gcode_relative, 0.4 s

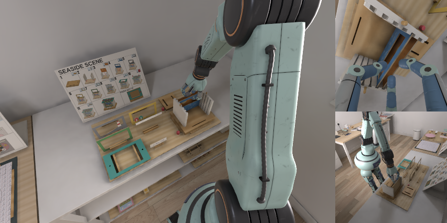R 464 -211 165, 19 -1 -98, 98 -1 19, 29, tips 0 -17 146, 21 13 147, -21 13 147. Base. Head -30 52. Camera 35 173 756, 53 -30 -79, -50 -87 0

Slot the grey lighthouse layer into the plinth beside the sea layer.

G91 G1 X8.5 Y38.8 Z30.6 A0.0 B0.0 C0.0 S34.2
M100 (thumb) 0.0 0.9 0.4
M100 (index) -6.7 -3.1 0.6
M100 (middle) 5.8 -3.6 0.3
